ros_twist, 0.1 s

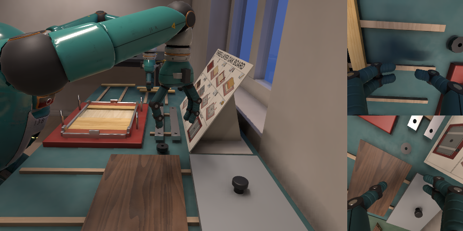R 569 -279 952, 1 -2 -100, 90 43 0, 71, tips 0 -45 145, 12 44 146, -12 44 147. L 519 297 872, 1 1 -100, -8 -100 -1, 33, tips 0 26 130, 12 -24 130, -12 -24 131. Base. Camera 492 -827 1178, 12 92 -36, 99 -12 4

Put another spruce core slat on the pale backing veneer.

right_twist: {linear: {x: 0.000, y: 0.000, z: 0.000}, angular: {x: 0.00, y: 0.00, z: 0.00}}
right_gripper: {position: 0.071}
right_thumb: {thumb_x: 0.000, thumb_y: 0.000, thumb_z: 0.000}
right_index: {index_x: 0.000, index_y: 0.000, index_z: 0.000}
right_middle: {middle_x: 0.000, middle_y: 0.000, middle_z: 0.000}
left_twist: {linear: {x: 0.140, y: 0.233, z: -0.020}, angular: {x: 0.00, y: 0.00, z: 0.00}}
left_gripper: {position: 0.033}
left_thumb: {thumb_x: 0.000, thumb_y: 0.000, thumb_z: 0.000}
left_index: {index_x: 0.000, index_y: 0.000, index_z: 0.000}
left_middle: {middle_x: 0.000, middle_y: 0.000, middle_z: 0.000}
cmd_vel: {linear: {x: 0.000, y: 0.000}, angular: {z: 0.00}}
